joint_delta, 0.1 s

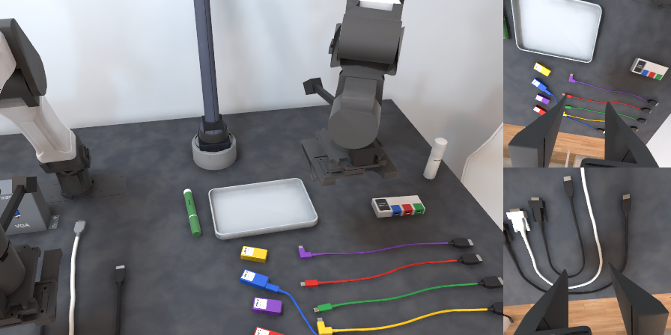R joints 2 28 71 84 91 -1, 397 -292 117, -6 -3 -100, -6 100 -2, 65. L joints 26 5 89 85 90 26, 285 171 165, 2 0 -100, -1 100 0, 62. Camera 788 -53 615, -76 14 -64, 17 98 0

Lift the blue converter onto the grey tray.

R534471544462489494493 L500493508474488452491
